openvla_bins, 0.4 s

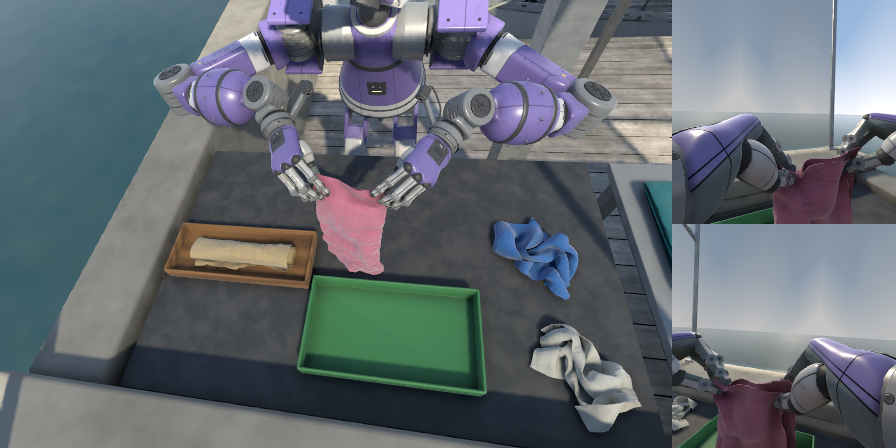R -25 -64 661, 62 74 28, -18 48 -86, 0, tips 14 40 125, 20 51 126, 4 50 125, -12 47 122. L 81 -55 644, -67 58 46, 19 -47 86, 0, tips 14 -39 125, 23 -50 126, 5 -50 126, -13 -47 121. Base. Camera 1647, -11 -52 -85

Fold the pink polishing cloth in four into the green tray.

136 150 146 120 127 128 0 128 128 128 128 128 128 128 128 128 128 128 128 136 150 146 120 128 123 0 128 128 128 128 128 128 128 128 128 128 128 128 128 128 128
